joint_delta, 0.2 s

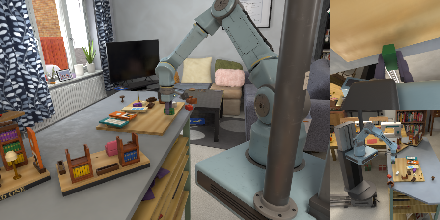R joints 21 44 42 109 -56 50 -1, 542 70 58, 0 0 -100, 55 -83 0, 22. Torso joints 562. Camera -281 599 393, 80 -50 -32, -54 -84 -4

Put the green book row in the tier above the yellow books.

R478471525517512516486496
